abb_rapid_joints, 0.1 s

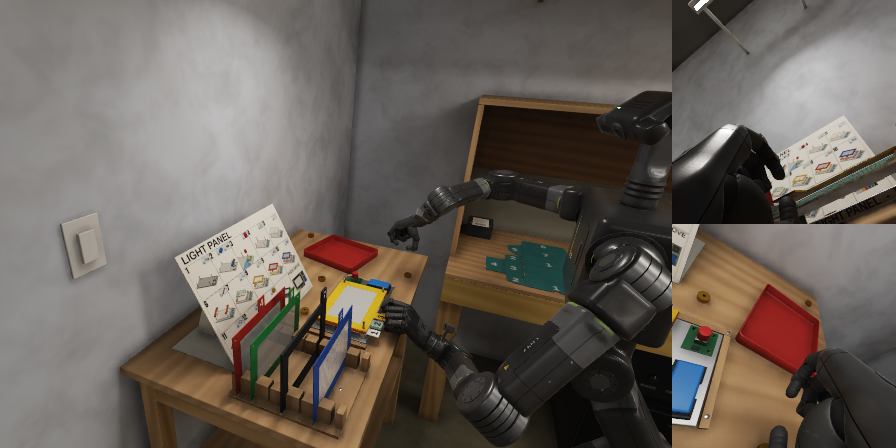R joints 85 39 -90 105 48 -82 84, 525 -160 120, 1 0 -100, 97 -25 1, 18, tips 17 24 107, 17 70 107, 6 43 74, -10 41 66, -22 39 59. L joints 33 29 -88 91 -80 -91 120, 483 120 38, 97 8 -21, -20 -11 -97, 10, tips 18 -28 105, 18 -62 108, 7 -43 73, -10 -41 64, -22 -40 58. Torso joints 359. Base. Camera 217 967 656, 41 -83 -37, -88 -47 6
T_ROB_R: MoveAbsJ [85.5,39.4,-90.5,105.4,48.1,-82.4,84.1], vmax, fine, tool0;
T_ROB_R: g_MoveTo 17.8;
T_ROB_R: Set_thumb [16.9,23.8,106.7];
T_ROB_R: Set_index [16.9,69.9,107.4];
T_ROB_R: Set_middle [6.5,43.3,73.7];
T_ROB_R: Set_ring [-9.7,40.6,65.9];
T_ROB_R: Set_little [-21.6,39.4,59.3];
T_ROB_L: MoveAbsJ [33.3,29.2,-87.8,91.0,-79.6,-90.6,119.9], vmax, fine, tool0;
T_ROB_L: g_MoveTo 9.8;
T_ROB_L: Set_thumb [17.9,-27.9,105.1];
T_ROB_L: Set_index [17.8,-62.3,107.8];
T_ROB_L: Set_middle [6.6,-43.1,73.5];
T_ROB_L: Set_ring [-9.8,-40.8,64.4];
T_ROB_L: Set_little [-21.8,-39.8,57.9];
Set_torso [359.3];
Set_base [0.0,0.0,0.0];

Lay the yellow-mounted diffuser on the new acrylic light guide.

T_ROB_R: g_MoveTo 18.2;
T_ROB_R: Set_thumb [17.1,24.0,106.7];
T_ROB_R: Set_index [16.5,69.9,107.3];
T_ROB_R: Set_middle [6.5,43.8,73.4];
T_ROB_R: Set_ring [-9.7,40.6,65.3];
T_ROB_R: Set_little [-21.4,39.4,59.3];
T_ROB_L: MoveAbsJ [32.5,31.7,-87.9,97.6,-77.8,-89.7,114.6], vmax, fine, tool0;
T_ROB_L: g_MoveTo 13.9;
T_ROB_L: Set_thumb [17.3,-23.8,106.5];
T_ROB_L: Set_index [18.3,-62.6,107.6];
T_ROB_L: Set_middle [6.5,-43.2,73.8];
T_ROB_L: Set_ring [-9.8,-40.8,66.4];
T_ROB_L: Set_little [-20.8,-39.9,58.9];
Set_base [0.1,-0.2,0.0];
